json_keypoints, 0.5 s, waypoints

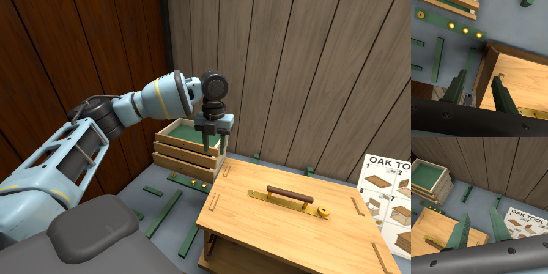R 662 -103 533, 46 52 -72, 75 -67 0, 34. L 491 297 286, 2 -3 -100, 31 -95 4, 44. Base. Head 37 31. Camera 121 55 597, 68 52 -51, 60 -80 0
{"right": {"points": [606.2, -164.6, 619.7, 641.4, -84.7, 533.1, 681.9, -120.9, 533.2]}, "left": {"points": [488.6, 301.0, 405.9, 500.8, 266.7, 287.2, 481.3, 327.4, 284.8]}, "base": [0.0, 0.0, 0.000], "head": [0.647, 0.540]}

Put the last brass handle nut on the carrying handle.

{"right": {"points": [606.3, -164.8, 619.8, 641.5, -84.9, 533.1, 682.0, -121.1, 533.2]}, "left": {"points": [490.3, 465.0, 309.4, 507.5, 431.1, 191.2, 479.7, 488.5, 187.9]}, "base": [-0.1, -0.2, 0.000], "head": [0.645, 0.539]}
